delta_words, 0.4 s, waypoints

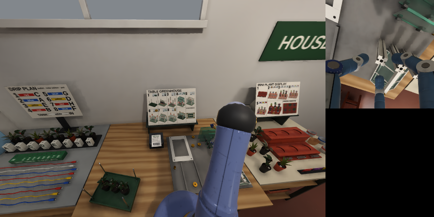R 378 636 450, 0 100 0, 100 0 0, 46, tips 0 -30 147, 27 16 147, -27 15 147. Base. Camera 805, 0 58 81, 100 0 0

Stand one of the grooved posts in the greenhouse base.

R down 14 ccw 3 close 10t500503500i496498500m503498500
